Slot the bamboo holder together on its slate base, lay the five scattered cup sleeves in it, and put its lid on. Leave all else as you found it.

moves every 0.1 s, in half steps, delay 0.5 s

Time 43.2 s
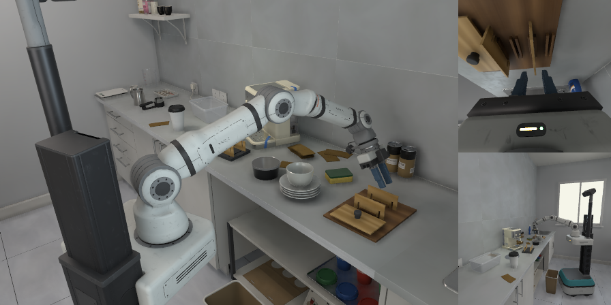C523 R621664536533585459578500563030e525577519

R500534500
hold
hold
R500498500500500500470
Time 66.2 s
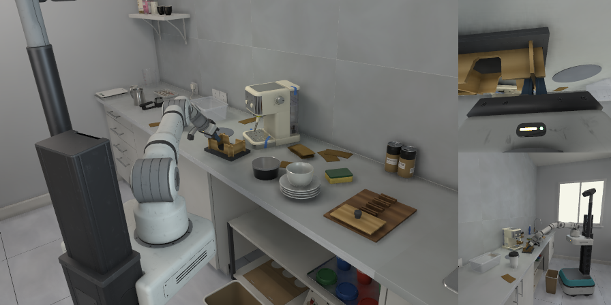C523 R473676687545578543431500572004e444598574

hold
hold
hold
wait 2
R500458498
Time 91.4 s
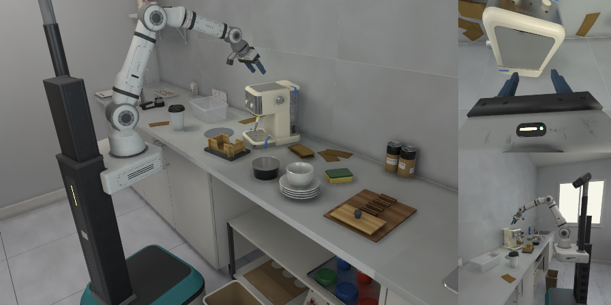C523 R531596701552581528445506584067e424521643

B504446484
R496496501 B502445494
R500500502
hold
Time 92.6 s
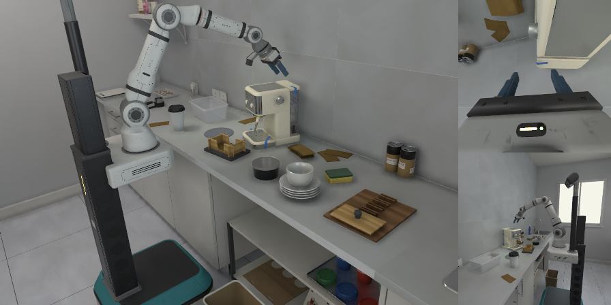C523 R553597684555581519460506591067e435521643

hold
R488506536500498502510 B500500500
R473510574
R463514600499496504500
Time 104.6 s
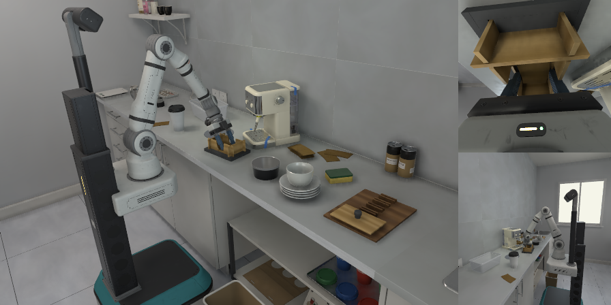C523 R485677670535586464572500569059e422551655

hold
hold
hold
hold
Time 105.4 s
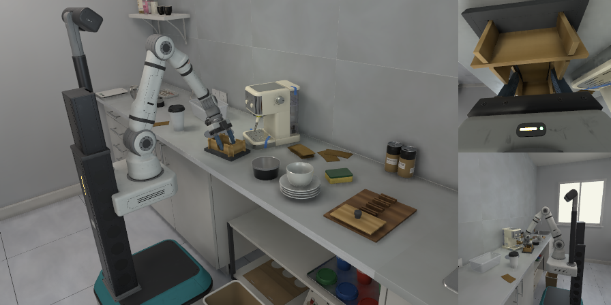C523 R485677670534586463573500568067e422551655

R498420502
R488394506502498500500
R477400513505494503500
R449428536513486507500
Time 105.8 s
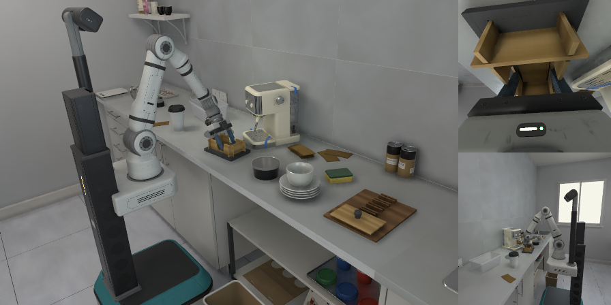C523 R485677670534586463573500568067e422551655

R422458556519480508510
R406480569523476509500
R404486572524476510500
R402488572526474510500
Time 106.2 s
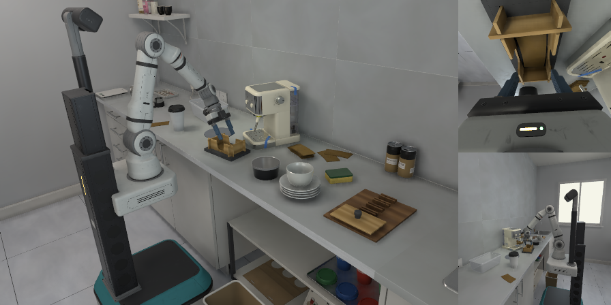C523 R483659672535587465572499570067e410546645

R403486576527474508500
R405482577526474504500
R407480577526474502500
R406476579529474500500
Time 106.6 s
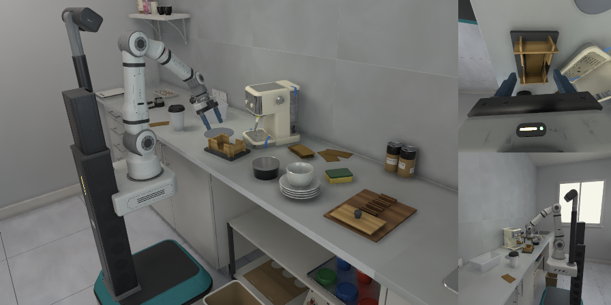C523 R464652686533593487559491580077e397543635

R410474582527474498500
R411472582526476496500
R413474583524476493500
R415478585518476492500
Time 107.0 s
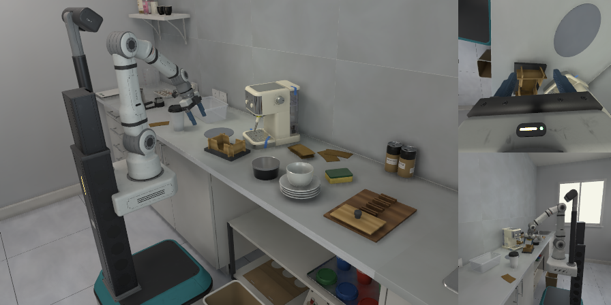C523 R447649700532595506546479586077e390543626

R416484588510478490500
R422494591501480488500
R424504589493482484500
R430516591483484484500
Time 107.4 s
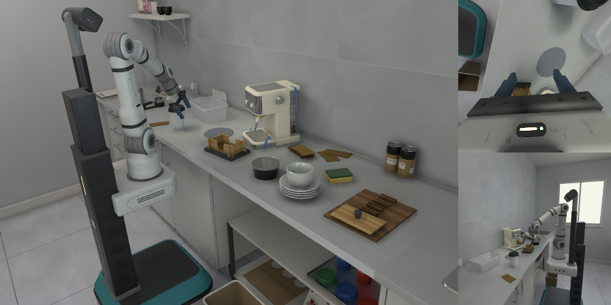C523 R427643718533589531527460588077e390543621

R434526590475486484500
R441536589473486486500
R445546588474486486500
R451552587478486489500
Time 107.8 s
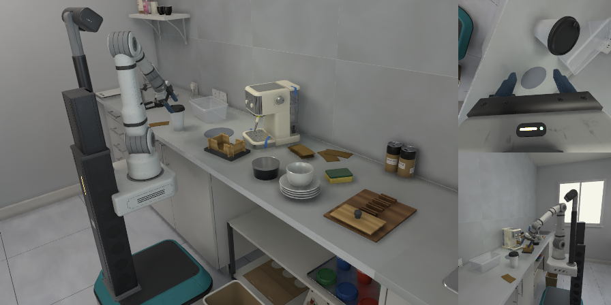C523 R413641734536587535513459590077e392543632

R453558588480486489500
R456560586481486492500
R456562586483486492500
R460564585485486494500
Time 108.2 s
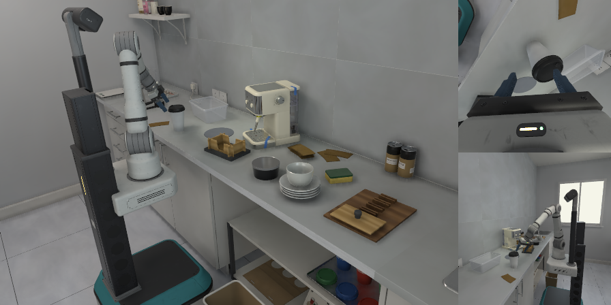C523 R400648752543587523500475597077e387548659

R462566584487486495500
R466564578489488495500
R470556567490490498500
R481534539494494499500
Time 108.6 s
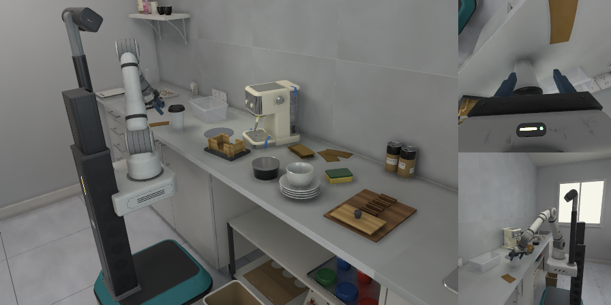C523 R391661770547587514489489599077e380559683

R493512515498496500500
hold
hold
R501522504
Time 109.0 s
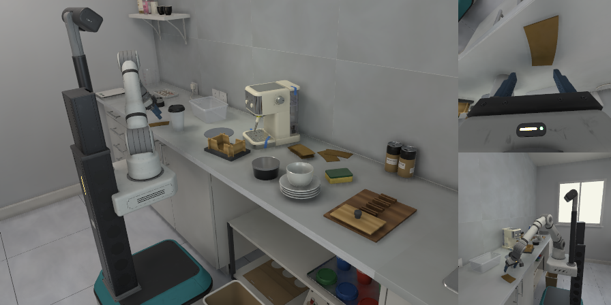C523 R384675787549587510480500598077e375575700

R501542506500498502500
R501548506
R502534502
R500518500
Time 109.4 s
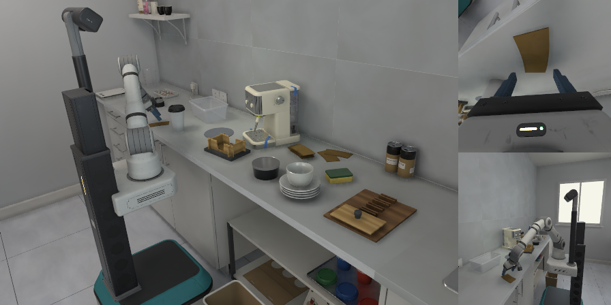C523 R383676787549587510479500598077e374577702

hold
hold
R500500500500500500479
hold
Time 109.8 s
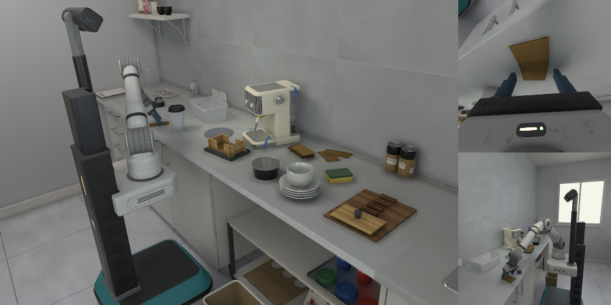C523 R383684788548587510478501598077e374581705

hold
hold
hold
hold
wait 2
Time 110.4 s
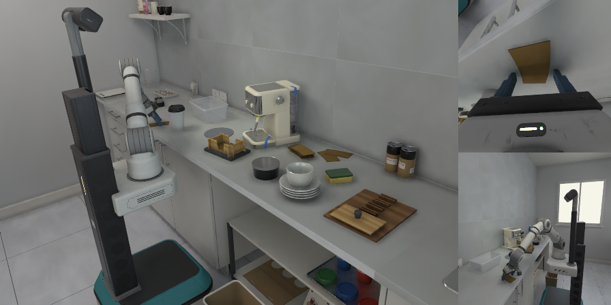C523 R383684788548587510479501598068e373581706

R500470500
R504438499
R517406498504502499500
R531394497506504499500
R544388496508506500500
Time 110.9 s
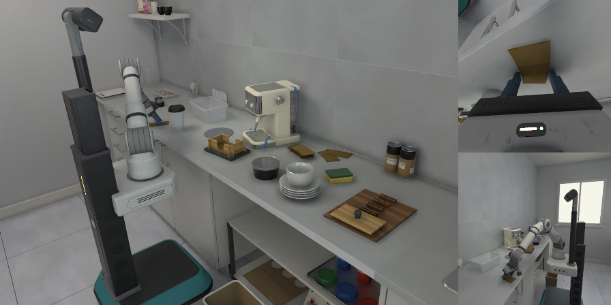C523 R383684788548587510478501598059e374581706

R551390493511508498500
R559398485514510501500
R565408474518512504500
R574426455523514509500
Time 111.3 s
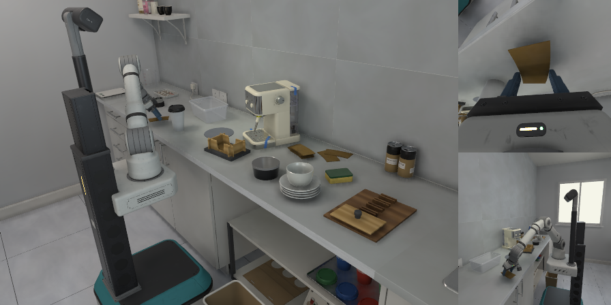C523 R385671788548587511479499598059e376574700

R577446440524516512500
R580466428526516514500
R579482422527516518500
R577498415526518520500
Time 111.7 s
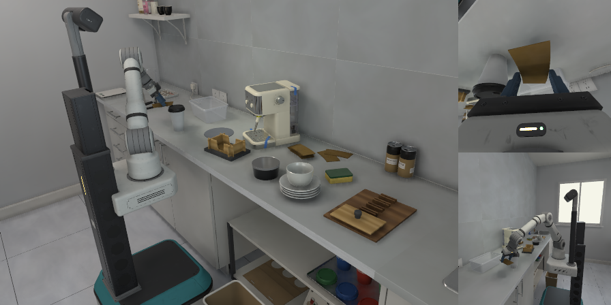C523 R398647785548586517486488598059e383563688

R573506412524518522500
R571512412522518521500
R571512412518516520500
R572514410512518519500
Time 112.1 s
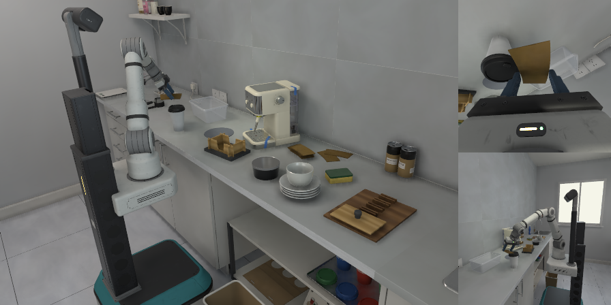C523 R412639774543586526497472596059e391551669

R572516408507518516500
R572520408501518515500
R573522406493518511500
R572526401482520506500
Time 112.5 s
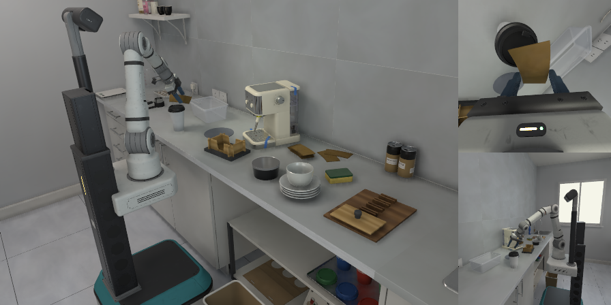C523 R427641756533587536514457589059e396545650

R570528399473520502500
R571530397467520501500
R571532397466522498500
R571534397468524497500
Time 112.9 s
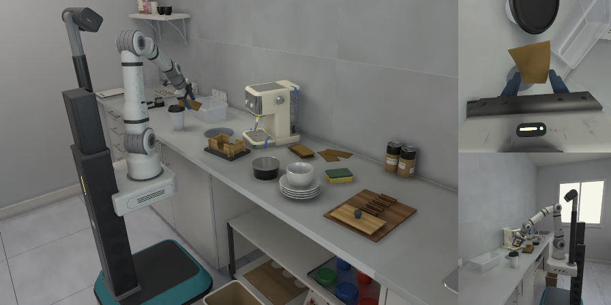C523 R444644735527590535532457584059e396544639

R569532397468526495500
R569532395468526495500
R567532396470526495500
R567532396471526493500
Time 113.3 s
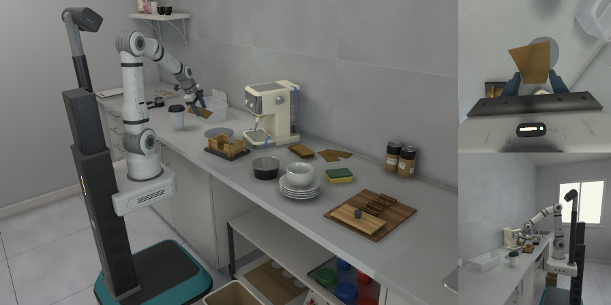C523 R456650716529594516543472586059e398544639

R566530398472526489500
R563528404474524490500
R554524416476522490500
R534514448483514492500
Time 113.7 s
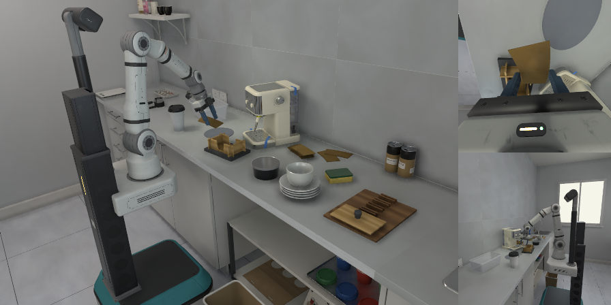C523 R470656695531595491557488581059e404545643

R515506481
hold
hold
R500516502
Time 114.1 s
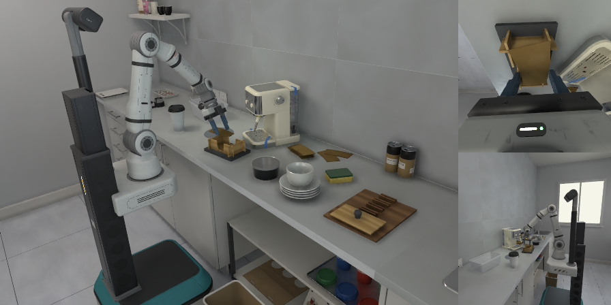C523 R482662675532590469570499571059e412547647

R497534503500498498500
R500544502
R500542502
R500542500
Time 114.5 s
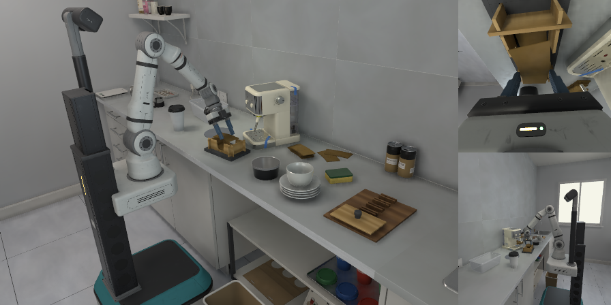C523 R485664670533587463573500568059e414547648

R500540502
R500526500
hold
hold
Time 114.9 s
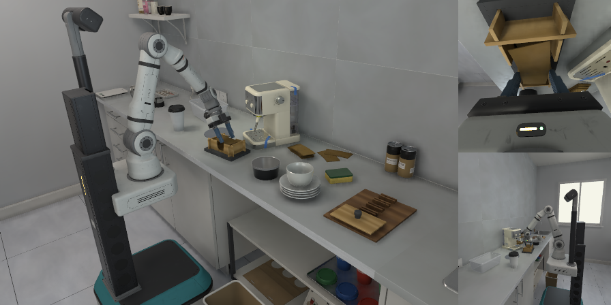C523 R485672671534587464573500569059e418549652

hold
R500500500500500500510
R500500500500500500508
hold
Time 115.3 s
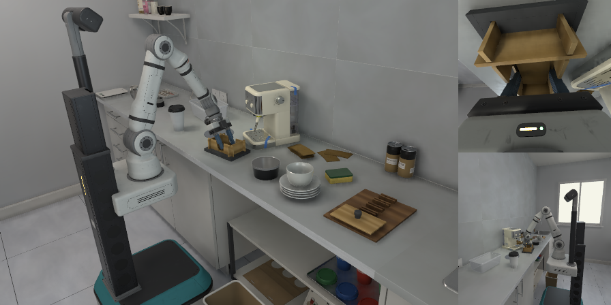C523 R485677671534587464573500569059e422551655

hold
hold
hold
R500462500
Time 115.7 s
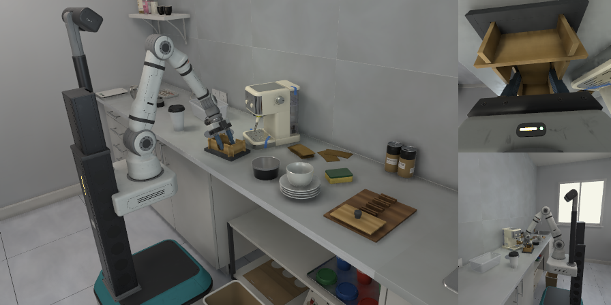C523 R485677671534587464573500569065e422551655

R500422500
R500396498500498500500
R509400496500496500500
R536436488500484500500
R559476475500472500461
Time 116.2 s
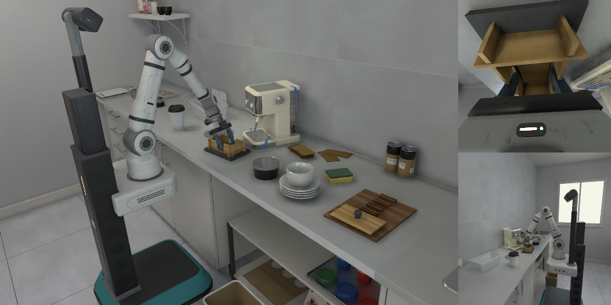C523 R485672671534587464573500569067e420550654

R560502460500464500500
R546504451500462500500
R543500444500462498500
R556498445499462496500
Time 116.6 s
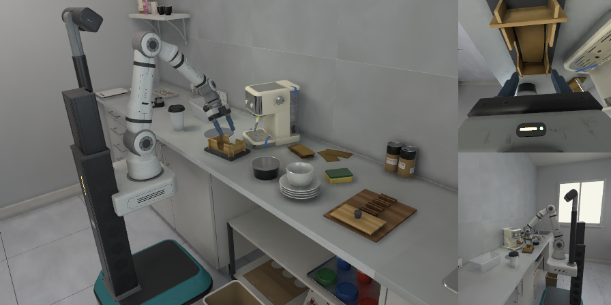C523 R488656670536587466569499572067e410546644

R577498450497462493500
R592498455497464493500
R605502462497470493500
R609506472497476495500
